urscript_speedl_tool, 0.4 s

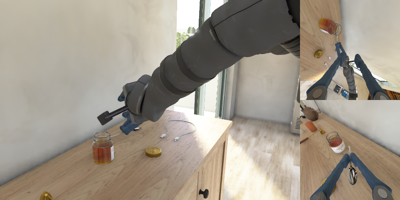R -92 375 910, -71 57 -42, -47 6 88, 4. L -70 229 740, -29 34 89, -27 -92 27, 32. Camera 445, 0 27 96, 100 0 0

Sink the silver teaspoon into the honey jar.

speedl(in_tool([0.050, -0.024, -0.039, 0.25, -0.01, 0.04]), a=5) # right
rq_move(254) # right
speedl(in_tool([0.001, -0.001, 0.017, 0.00, 0.00, 0.00]), a=5) # left
rq_move(189) # left
